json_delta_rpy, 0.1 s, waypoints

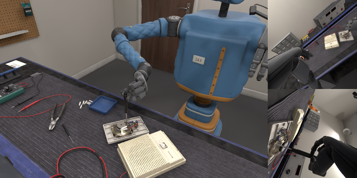R 656 -180 139, 95 -30 -12, 32 91 27, 0, tips 17 35 107, 25 56 110, 6 45 64, -14 43 56. L 439 201 280, 0 0 -100, -100 0 0, 96, tips 17 13 122, 29 -106 123, 6 -107 125, -18 -107 121. Camera 1105 159 548, -69 -46 -55, -55 83 0

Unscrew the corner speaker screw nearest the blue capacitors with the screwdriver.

{"right": {"position": {"x": -0.6, "y": 1.3, "z": -1.1}, "rotation": {"roll": -0.4, "pitch": -0.4, "yaw": 13.5}, "thumb": {"thumb_x": 3.9, "thumb_y": 12.0, "thumb_z": -5.0}, "index": {"index_x": -1.0, "index_y": -13.4, "index_z": -9.7}, "middle": {"middle_x": 0.0, "middle_y": 0.0, "middle_z": 0.1}, "ring": {"ring_x": 0.1, "ring_y": 0.0, "ring_z": -0.1}}, "left": {"position": {"x": 0.2, "y": -0.2, "z": 0.0}, "rotation": {"roll": 0.0, "pitch": -0.1, "yaw": 0.0}}}
